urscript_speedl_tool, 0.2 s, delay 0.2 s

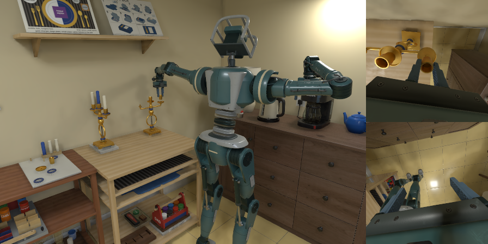R 703 287 1387, 0 100 0, 71 0 -70, 110. L -200 380 2095, 1 100 0, 87 -1 50, 29. Base. Camera 696, 0 28 96, 100 2 0

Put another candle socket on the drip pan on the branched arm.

speedl(in_tool([0.000, 0.000, 0.000, 0.00, 0.00, 0.00]), a=5) # right
rq_move(0) # right
speedl(in_tool([0.000, 0.000, 0.000, 0.00, 0.00, 0.00]), a=5) # left
rq_move(216) # left
set_base([0.000, 0.000, 0.00])
